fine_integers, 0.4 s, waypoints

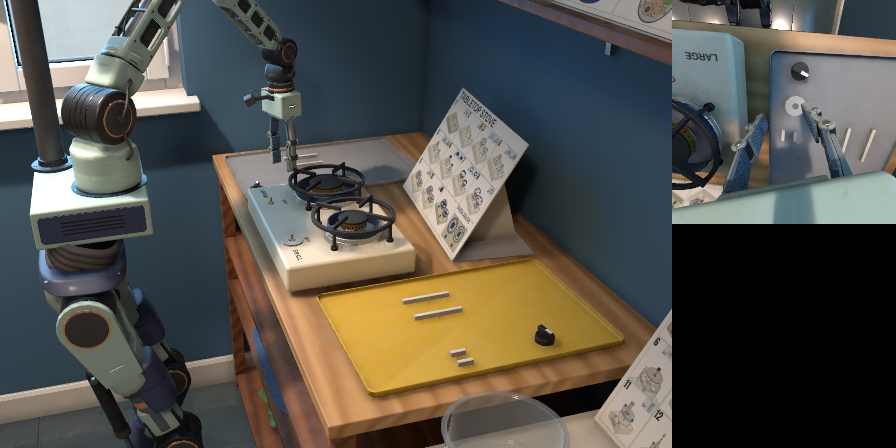R 461 303 929, 0 -1 -100, -33 94 -1, 61. Base. Camera 49 -1535 1667, 26 86 -44, 96 -29 -1
46139,30324,92897,5222,-30924,164,6143,0,0,0

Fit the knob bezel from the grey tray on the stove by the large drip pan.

46765,33055,88951,6063,-30867,21,6144,-3,6,0
